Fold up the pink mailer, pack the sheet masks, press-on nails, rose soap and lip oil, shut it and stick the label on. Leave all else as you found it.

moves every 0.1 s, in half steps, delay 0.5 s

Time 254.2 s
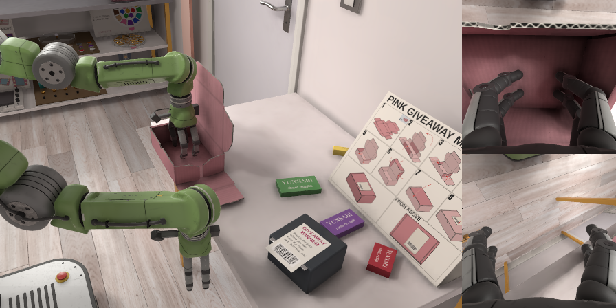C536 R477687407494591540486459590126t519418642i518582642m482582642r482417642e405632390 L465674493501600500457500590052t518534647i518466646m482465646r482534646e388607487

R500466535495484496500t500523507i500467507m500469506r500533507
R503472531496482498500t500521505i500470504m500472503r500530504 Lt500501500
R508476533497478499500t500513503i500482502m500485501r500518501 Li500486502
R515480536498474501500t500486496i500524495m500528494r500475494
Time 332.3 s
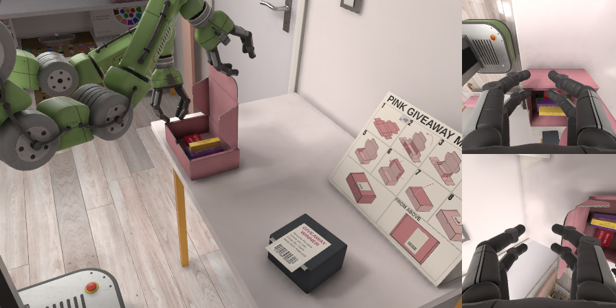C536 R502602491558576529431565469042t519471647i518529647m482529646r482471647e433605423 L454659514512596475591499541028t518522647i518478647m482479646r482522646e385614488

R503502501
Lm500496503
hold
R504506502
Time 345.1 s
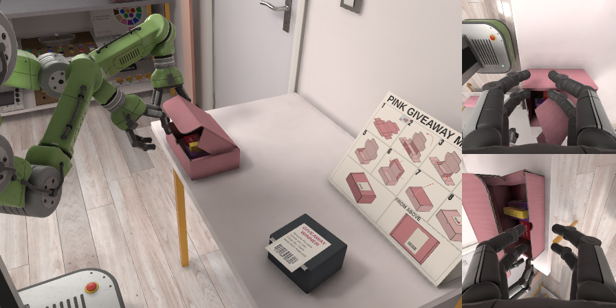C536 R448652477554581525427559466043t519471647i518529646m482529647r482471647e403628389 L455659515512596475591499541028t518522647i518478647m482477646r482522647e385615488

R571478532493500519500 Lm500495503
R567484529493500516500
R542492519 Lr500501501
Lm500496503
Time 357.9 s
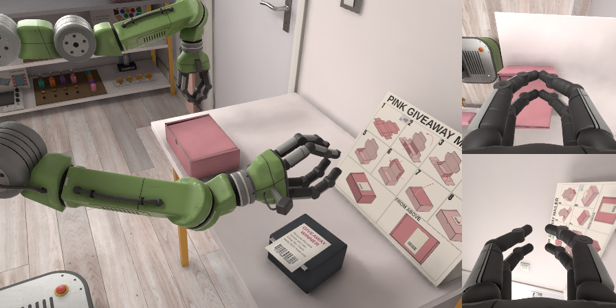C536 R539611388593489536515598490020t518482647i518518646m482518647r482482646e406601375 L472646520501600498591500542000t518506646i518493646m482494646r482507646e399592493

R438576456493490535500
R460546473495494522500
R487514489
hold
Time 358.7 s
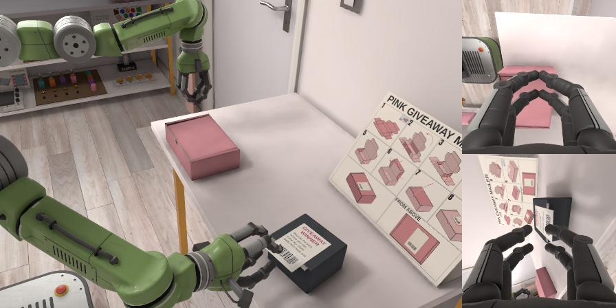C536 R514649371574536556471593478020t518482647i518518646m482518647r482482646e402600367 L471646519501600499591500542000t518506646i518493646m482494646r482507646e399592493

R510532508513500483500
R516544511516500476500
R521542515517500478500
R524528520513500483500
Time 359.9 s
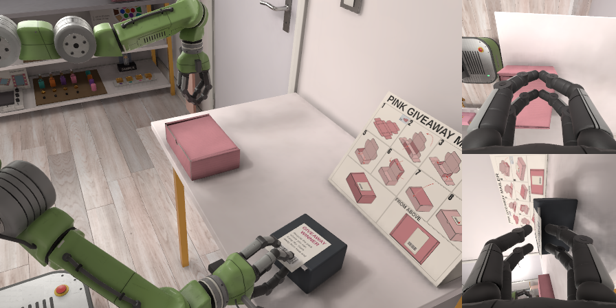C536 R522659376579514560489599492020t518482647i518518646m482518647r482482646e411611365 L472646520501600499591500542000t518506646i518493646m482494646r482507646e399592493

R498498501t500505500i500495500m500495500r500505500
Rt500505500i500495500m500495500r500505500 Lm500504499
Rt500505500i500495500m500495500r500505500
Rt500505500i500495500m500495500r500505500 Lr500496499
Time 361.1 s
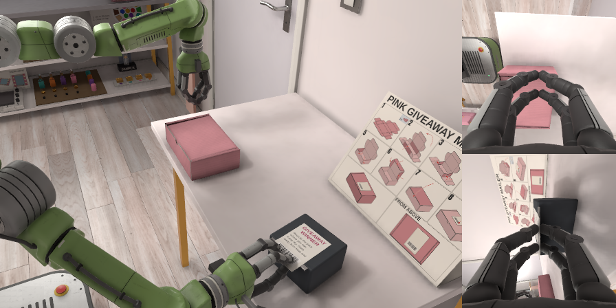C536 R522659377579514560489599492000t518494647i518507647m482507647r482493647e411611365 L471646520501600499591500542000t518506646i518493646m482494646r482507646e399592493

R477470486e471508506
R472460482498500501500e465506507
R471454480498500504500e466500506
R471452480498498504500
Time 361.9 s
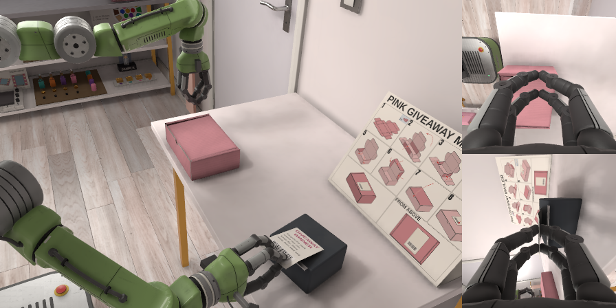C536 R518652373579515560488599491000t518495646i518506646m482505646r482495645e405612366 L471646519501600499591500542000t518506646i518493646m482494646r482507646e399592493

R533440592509506476500
R526440597510508478500
R518442599511510479500
R511446603511512484500
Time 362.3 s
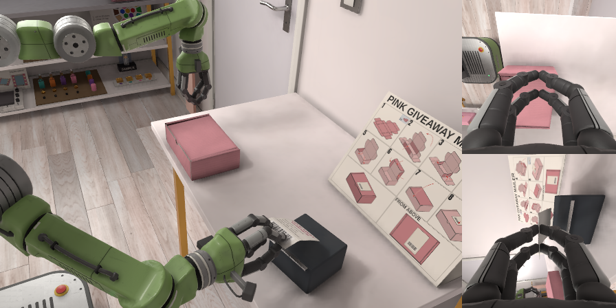C536 R519640378580510559494599491000t518495646i518506646m482505646r482495645e400611369 L471646520501600499591500542000t518506646i518493646m482494646r482507646e399592493

R502454607511514487500
R492460610511514491500
R483470611511514495500
R475482609510514501500
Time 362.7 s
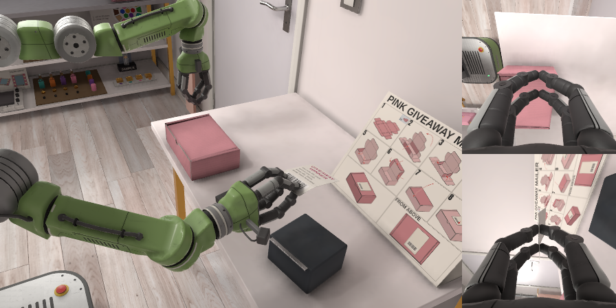C536 R526627399583493555510599498000t518495646i518506646m482505646r482495645e400613375 L471646520501600499591500542000t518506646i518493646m482494646r482507645e399592493

R470494598507512508500
R467502576503506510500
R468508559501504509500
R469508554499504510500
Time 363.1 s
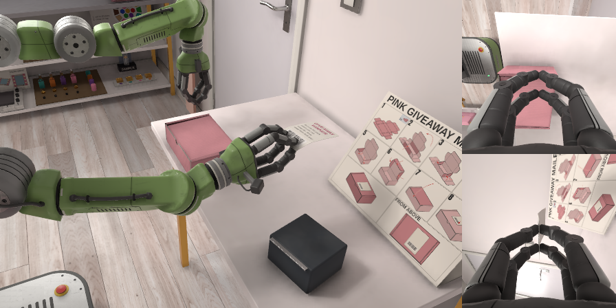C536 R527617422587482545518598504000t518495646i518506646m482505646r482495645e397617381 L471646520501600499591500542000t518506646i518493646m482494646r482507645e399592493

R460512562498504513500
R445526575497504518500
R432532584495504522500
R425538581493500523500
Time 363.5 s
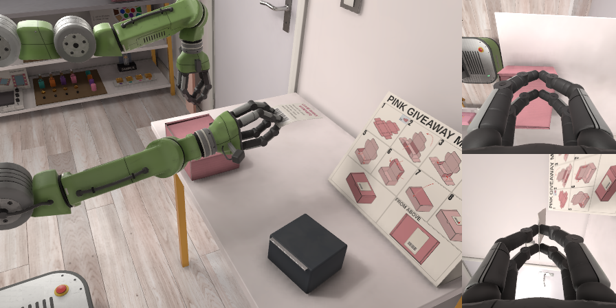C536 R521617441591485538513599507000t518495646i518506646m482505646r482495645e393628386 L471646520501600499591500542000t518506646i518493646m482494646r482507645e399592493

R423542573491498524500
R420544565490496525500
R415546561487494524500
R412546556485492525500
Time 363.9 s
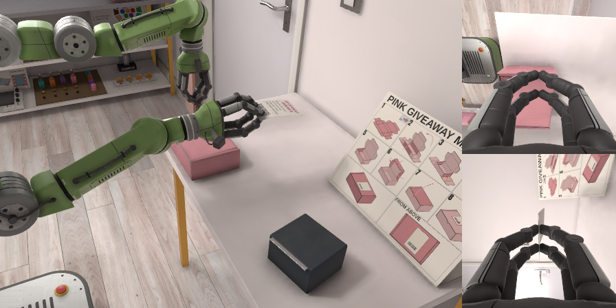C536 R511621456593496535502600505000t518495646i518506646m482505646r482495645e391635388 L471646520501600499591500542000t518506646i518493646m482494646r482507645e399592493

R409544551485490525500
R406544545484490524500
R430534531487492517500
R469514514
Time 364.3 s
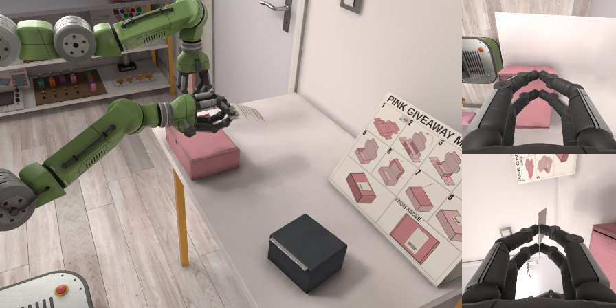C536 R494631471592515536484599498000t518495646i518506646m482505646r482495645e387635391 L471646520501600498591500542000t518506646i518493646m482494646r482507645e399592493

R494502501499498503500
Lr500496499
hold
Rt500515491m500479488r500520489 Li500504498
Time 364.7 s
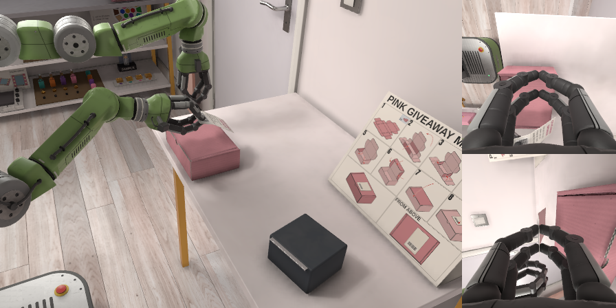C536 R474641482585535539468594486000t518495646i518506646m482505646r482495645e384634392 L471646520501600498591500542000t518506646i518493646m482494646r482507645e399592493

Lm500504499
hold
R497496499
hold
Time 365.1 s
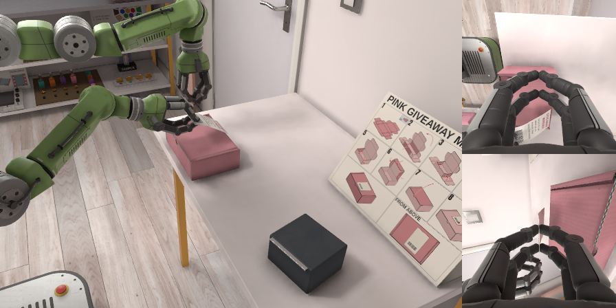C536 R472643483584537539466593484000t518495646i518506646m482505646r482495645e384634392 L471646520501600498591500542000t518506646i518493646m482494646r482507646e399592493

R499498498
hold
R499502498 L502498492i500503499
R497514499 L517500466
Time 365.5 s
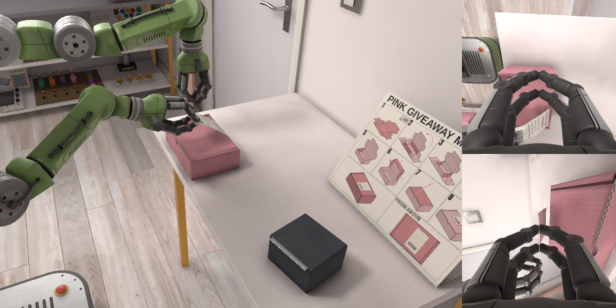C536 R472643483584537539466593484000t518495645i518506646m482505646r482495645e384634392 L471646520501600498591500542000t518506646i518493646m482494646r482507646e399592493

R497524499 L532502441
R499528498 L538504432
R499528498 L540502431
R499528498 L539502429
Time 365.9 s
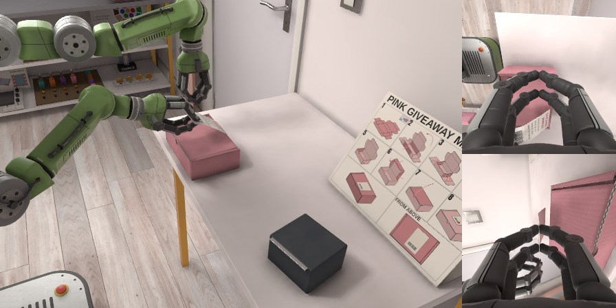C536 R472642483584537539466593484000t518495645i518506646m482505646r482495645e384634392 L471646520501600498591500542000t518506646i518493646m482494646r482507646e399592493

R497526499 L537504431
R497514499 L536510436
R497504499 L531516446
L517530466
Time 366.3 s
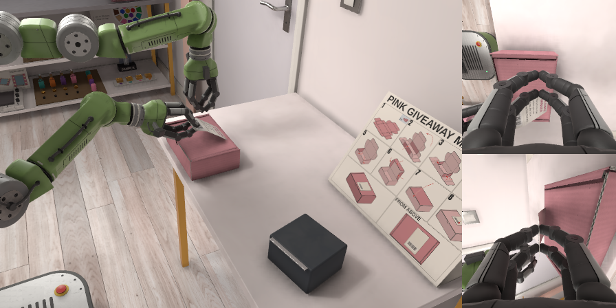C536 R472648483584537539466593484000t518495645i518506646m482505646r482495645e383635391 L479647508500600499591500542000t518506646i518493646m482494646r482507646e403590489

L505540485
L498538497m500503498r500497498
L498528501
L498522501
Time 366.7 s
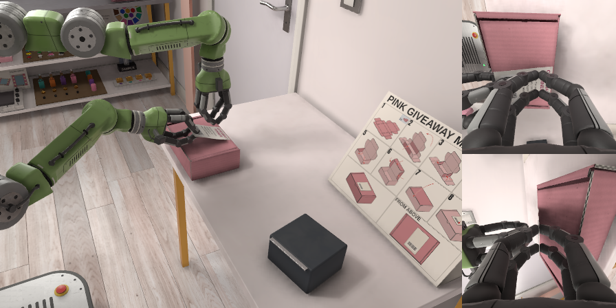C536 R472652483584537539466593484000t518495645i518506646m482505646r482495645e383635391 L487649494500600499591501542000t518506646i518493646m482494646r482507646e410584482

L497516499r500497499
L495516499t500489494i500518491m500518491r500482491
Lt500480488i500531481m500531481r500469481
Lt500476485i500535476m500535476r500465476
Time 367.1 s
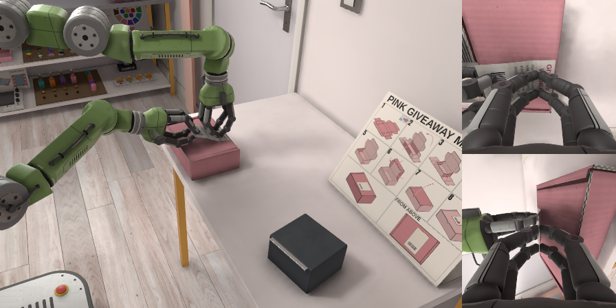C536 R472652483584537539466593484000t518495645i518506646m482505646r482495645e383635391 L489657490500600498591501542000t518506646i518493646m482494646r482507646e413583480

L492514498
Li500535477m500535476
hold
Rt500511494i500484492m500485492r500514493 Lr500465476
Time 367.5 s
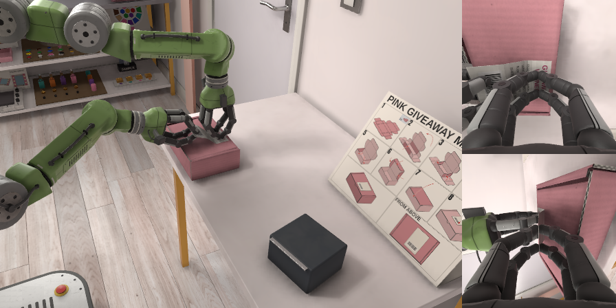C536 R472652483584537539466593484000t518495645i518505646m482505646r482495645e383635391 L490658491501600499591500542000t519504645i518493645m482495645r482505645e414581480

Rt500503498i500495498m500495498r500504498
Rt500499500i500501500m500501500r500499500 Lm500535476
Rt500499500m500501500r500499500 Lt500477486m500536476r500464476
Rt500499500i500502500m500502500r500499500
Rt500498500i500503500m500502500r500498500
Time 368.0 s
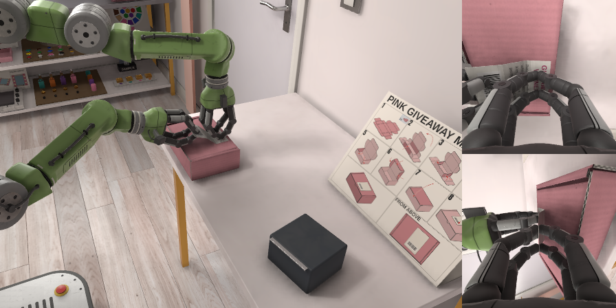C536 R472652483584537539466593484000t518495646i518505646m482505646r482495645e383635391 L490658491501600499591499542000t519503644i518494645m482496645r482505645e414581480

Rt500495500i500506500m500506500r500495500
Rt500495500i500507500r500495500
Ri500507500
Rt500498501i500505501
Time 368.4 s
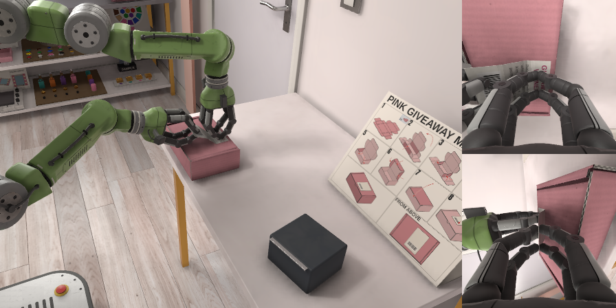C536 R472652483584537539466593484000t518493646i518507646m482507646r482492646e383635391 L490658491501600499591499542000t519503644i518494645m482496645r482505645e414581480

R499500498i500504501r500499500
R492500495i500502501
R484500493
R480498491i500500501
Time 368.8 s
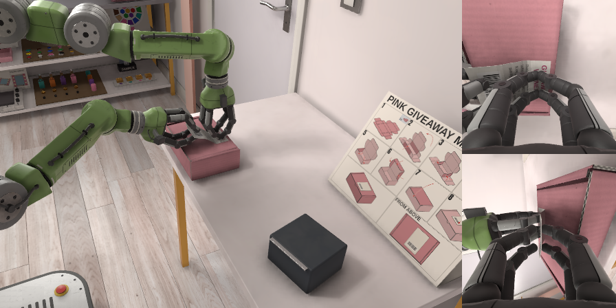C536 R472652483584537539466593484007t518488646i518512646m482512646r482489646e383635391 L490658491501600499591499542000t519503644i518494645m482496645r482505645e414581480

R478498490i500498500
R473502486501500497500i500497500
R466502483503500493500
R461504482505500492500
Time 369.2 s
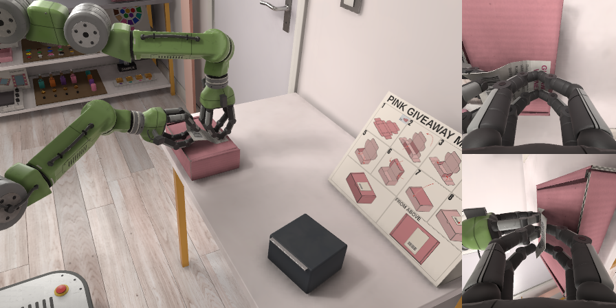C536 R471652483584537539466593484014t518486647i518517647m482514646r482487646e383635390 L490658491501600499591499542000t519503644i518494645m482496645r482505645e414581480

R464502482505500492500
R478502490503500493500
hold
hold
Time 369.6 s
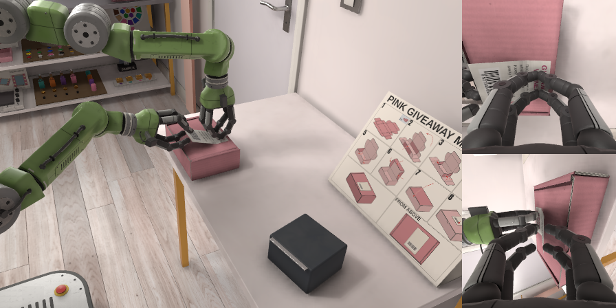C536 R466652480584536539467593485013t518486647i518516647m482514646r482487646e380636386 L490658491501600499591499542000t519503644i518494645m482496645r482505645e414581480

hold
hold
hold
hold
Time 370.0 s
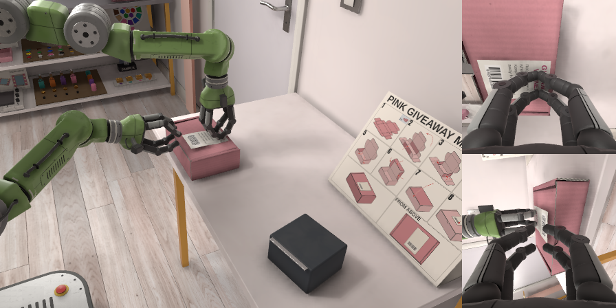C536 R459653477586531540472595487012t518486647i518514647m482514646r482487646e377637380 L490658491501600499591499542000t519503645i518494645m482496645r482505645e414581480

R501502502
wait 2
R501496495499500503500t500499500r500499501 L491512496
R512476474494500513500t500494500i500505500m500506501r500494501 L485498495
R525456449487500524500t500488499i500511499m500511500r500488500 L475484490
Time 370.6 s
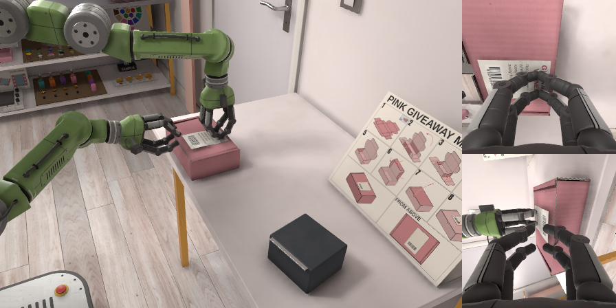C536 R459653477586530540472595487012t518486647i518514647m482514646r482487646e377637380 L490658491501600499591499542000t519503645i518494645m482496645r482505645e414581480

R528444438485500530500t500487500i500513500m500513500r500487500 L458482481
R528442438486500532500t500492500i500509500 L445494475
R529442440484502531500 L456514482
R529444440484502531500 L480526494
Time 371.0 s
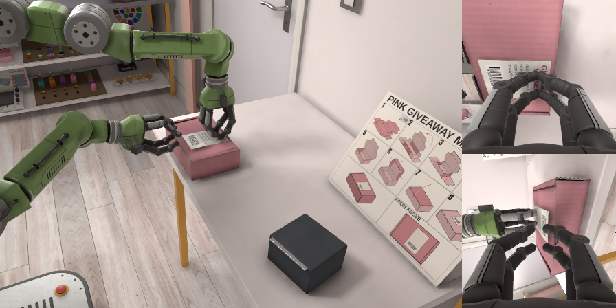C536 R460653477586531540472595487012t518486647i518514647m482514646r482486646e377637380 L490658491501600499591499542000t519503645i518494645m482496645r482505645e414582480

R532446441484500531500 L495520499
R534448440484500531500 L495510499
R535448439485502533500 L488496496
R531450444485502530500 L478484490
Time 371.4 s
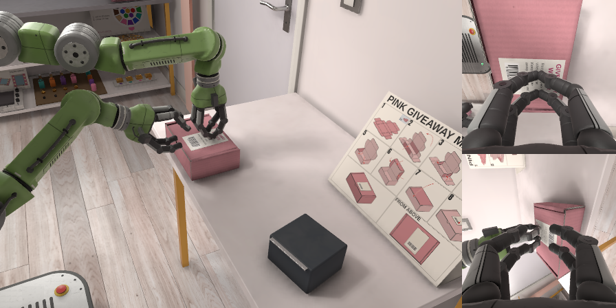C536 R466643465577552537453586479037t518473647i518526647m482526647r482474647e377633380 L482657487501600499591499542000t519503645i518494645m482496646r482505646e405594478

R519466465490502518500 L462482483
R503486486 L447492478
L459512483
L482526494
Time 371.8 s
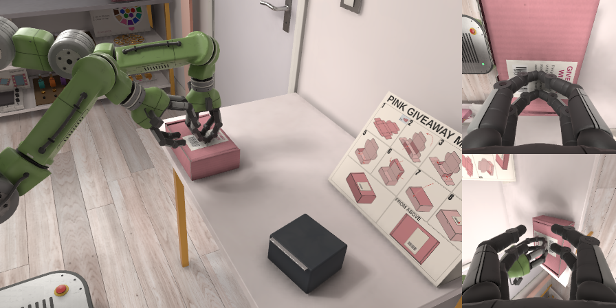C536 R472632452563572530435570469039t518472647i518528647m482528647r482472647e385627387 L480659486501600499591499542000t519503645i518494645m482496646r482505646e403596477

L496520500
hold
hold
hold
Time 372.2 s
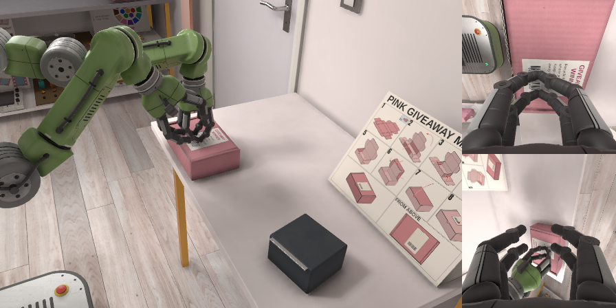C536 R476625444552582525426558466039t518472647i518528647m482528647r482472647e394620391 L473657483501600499591499543000t519503645i518494645m482496646r482505646e396601475

hold
L497488499
L498464501
L498444504
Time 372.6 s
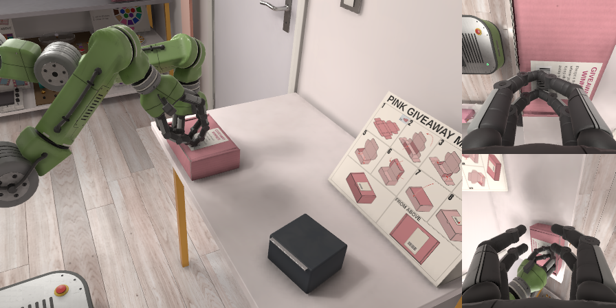C536 R476625444552582524426558466039t518472647i518528647m482528647r482472647e394620392 L471659482501600499591499542000t519503645i518494645m482495646r482505646e394603475

L491440512t500477486i500535477e504480507
L481444537t500488492i500523486m500524485r500476485e500488516
Re501502502 L473452563t500508500i500499498m500498497r500502497e493486530
L471458579t500521501i500480501m500479500r500521500
L469462584t500520502i500478502m500477501r500522501
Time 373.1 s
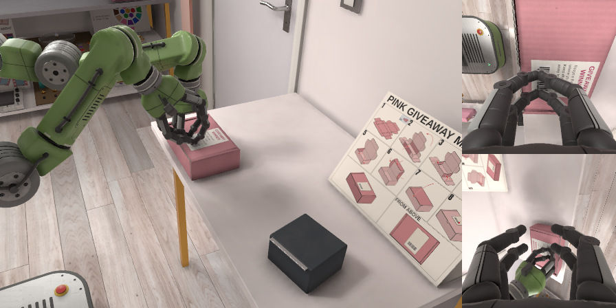C536 R476625444552582524426557466039t518472647i518528647m482528647r482472647e394620392 L472656482501600498591500542000t519503645i518494645m482495646r482505646e395601475

L468462582t500516501
L467460581
L469460580t500503500
L471464576m500499500
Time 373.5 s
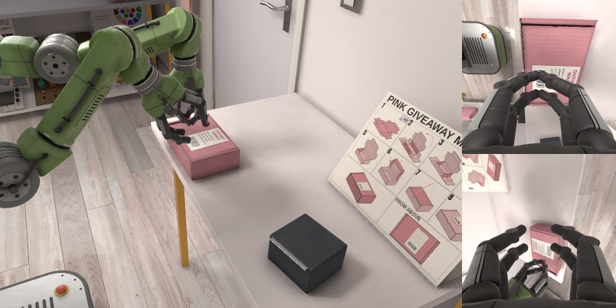C536 R476625443552582524426558466039t518472647i518528647m482528647r482472647e394620392 L468644490501600499591499542000t519506645i518494645m482495646r482506645e393598478

Re501502502 L481478546i500499500e496476521
L492492514
L497498499
hold
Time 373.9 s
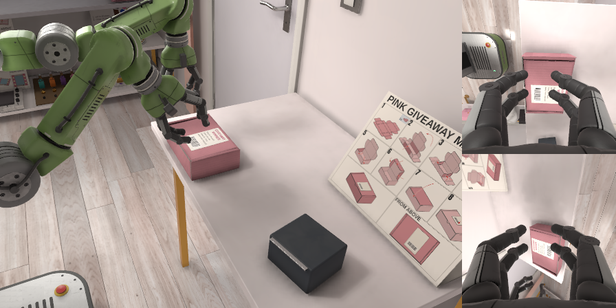C536 R476625444552582524426558466039t518472647i518528647m482528647r482472647e394620392 L462636508501600498591500542038t519527646i518474646m482473646r482526646e390594486

hold
hold
hold
L497498499
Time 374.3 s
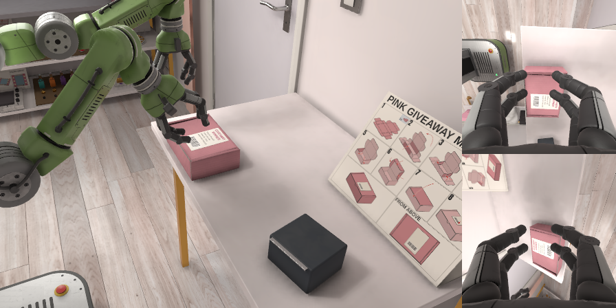C536 R476625444552582524426558466039t518472647i518528647m482528647r482472647e394620392 L458631519501600498591500542040t519528646i518472647m482472646r482527646e389590491

hold
hold
hold
hold
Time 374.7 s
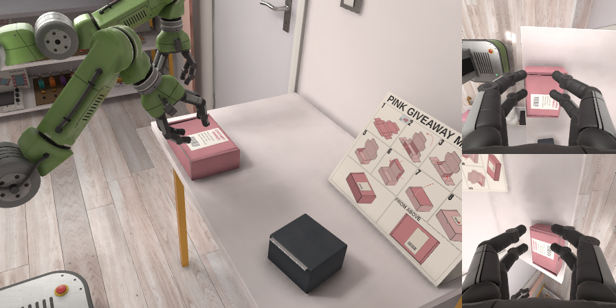C536 R476625444552582524426558466039t518472647i518528647m482528647r482472647e394620392 L458631519501600498591500542040t519528646i518472647m482472646r482527646e389590491

hold
hold
hold
hold
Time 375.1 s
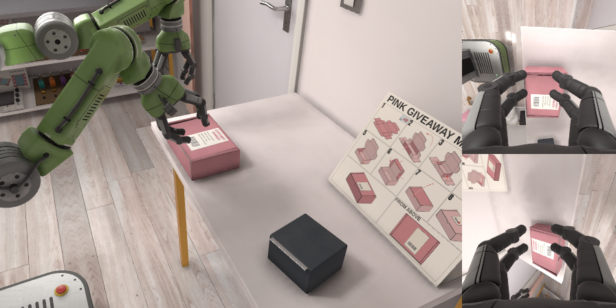C536 R476625444552582524426558466039t518472647i518528647m482528647r482472647e394620392 L458631519501600498591500542040t519528646i518472647m482472646r482527646e389590491

hold
hold
hold
hold
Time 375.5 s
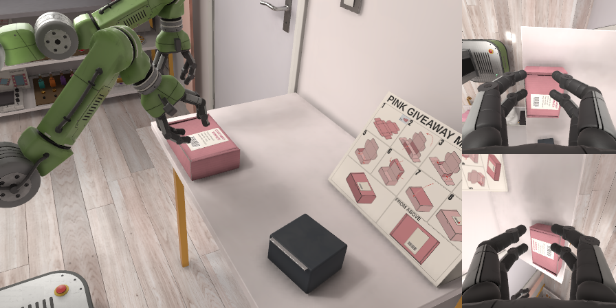C536 R476625444552582524426558466039t518472647i518528647m482528647r482472647e394620392 L458631519501600498591500542040t519528646i518472647m482472646r482527646e389590491

done
